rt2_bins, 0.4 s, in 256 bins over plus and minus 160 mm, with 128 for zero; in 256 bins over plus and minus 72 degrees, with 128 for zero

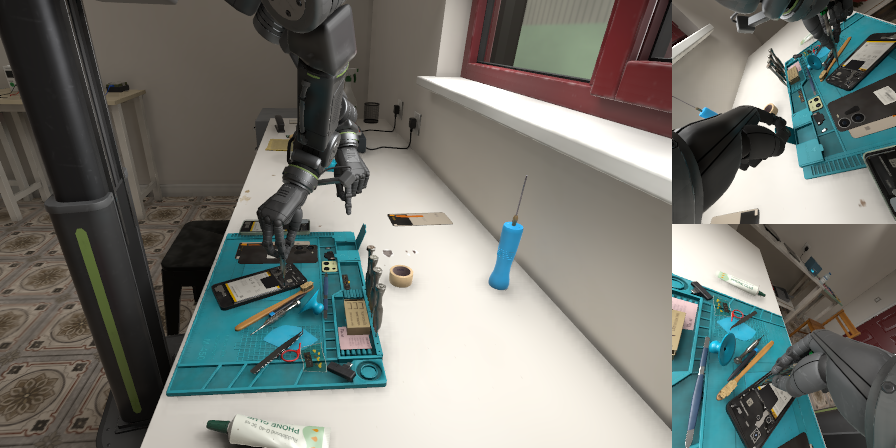R 258 -291 834, -7 -5 -100, -77 -63 9, 0, tips 13 33 104, 20 44 105, 5 47 105, -9 36 47, -18 35 43. L 421 -119 842, -6 0 -100, -13 99 1, 0, tips 28 -65 79, 24 -89 104, 5 -33 54, -8 -32 49, -18 -31 46. Base. Camera 189 -866 1180, 25 86 -45, 96 -26 2

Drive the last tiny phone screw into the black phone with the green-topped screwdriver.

0 128 128 125 128 128 127 255 128 128 128 128 128 128 128 128 128 128 128 128 128 128 128 128 128 128 128 128 128 255 128 128 128 128 128 128 128 128 128 128 128 128 128 128 128 128 128 128
